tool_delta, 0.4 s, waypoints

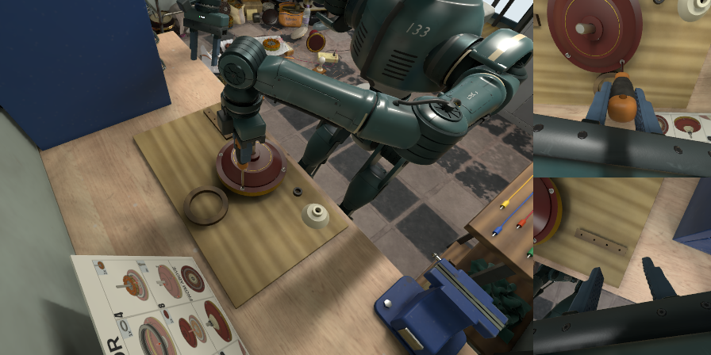R -144 474 738, -12 94 -33, -94 0 34, 54. L -17 462 388, 0 100 0, 42 0 -91, 30. Base. Camera 667, 6 82 57, 100 -8 0

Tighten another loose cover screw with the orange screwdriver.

R500500500 L499500500500499530489 B500500500
